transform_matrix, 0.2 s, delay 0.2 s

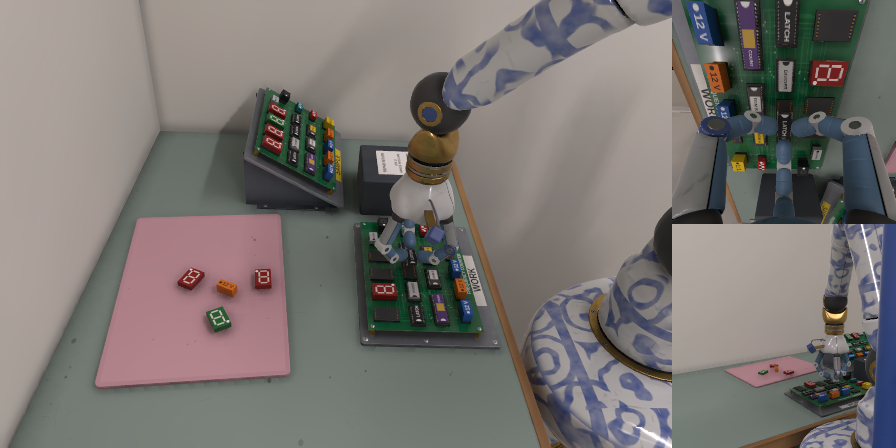R 382 -121 46, 0 0 -100, 88 -48 0, 19, tips 0 -16 134, 14 10 131, -17 10 133. Base. Camera 534 484 594, -5 -78 -63, -100 1 6
matrix: 0.478 0.878 0.002 0.382 0.878 -0.478 0.000 -0.121 0.001 0.002 -1.000 0.046; gripper: 0.019; thumb: 0.000 -0.016 0.134; index: 0.014 0.010 0.131; middle: -0.017 0.010 0.133
base: 0.000 0.000 0.000

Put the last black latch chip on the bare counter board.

matrix: 0.478 0.878 0.002 0.381 0.878 -0.478 0.000 -0.119 0.001 0.002 -1.000 0.031; gripper: 0.004; thumb: 0.000 -0.013 0.132; index: 0.012 0.007 0.129; middle: -0.017 0.010 0.132
